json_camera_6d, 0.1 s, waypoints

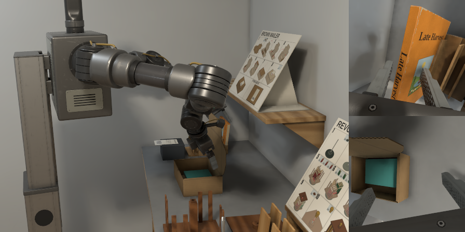R 118 143 1595, 29 68 67, 39 55 -73, 110. L 255 38 2240, 56 79 25, -82 57 4, 46. Base. Camera 711, -3 -97 -23
{"right": {"position": [0.118, 0.143, 1.595], "rotation": [0.872, -0.476, 0.110, 0.395, 0.554, -0.733], "gripper": 0.110}, "left": {"position": [0.255, 0.038, 2.240], "rotation": [0.115, 0.228, -0.967, -0.820, 0.571, 0.037], "gripper": 0.046}, "base": [0.000, 0.000, 0.000]}

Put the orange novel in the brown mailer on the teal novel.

{"right": {"position": [0.119, 0.143, 1.595], "rotation": [0.873, -0.476, 0.110, 0.395, 0.554, -0.733], "gripper": 0.110}, "left": {"position": [0.255, 0.037, 2.240], "rotation": [0.118, 0.230, -0.966, -0.819, 0.572, 0.036], "gripper": 0.040}, "base": [0.000, 0.000, 0.000]}
